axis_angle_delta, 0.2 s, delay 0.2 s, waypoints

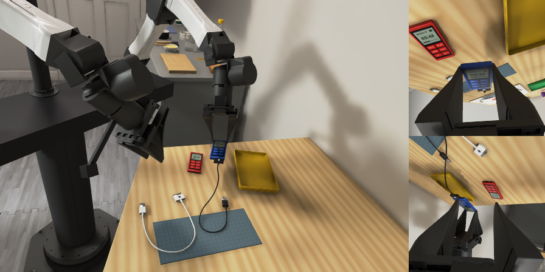R 530 -62 138, 27 63 -73, -94 2 -33, 46. L 561 184 87, 36 -41 -84, 88 45 15, 39. Camera 873 -416 526, -44 72 -54, 80 59 13

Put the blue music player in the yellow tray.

right position: 0.0 -0.4 0.0; rotation: -0.01 -0.13 -0.99 0.4
left position: 2.1 1.8 -0.4; rotation: -0.15 0.25 0.95 7.8; gripper: 2.9
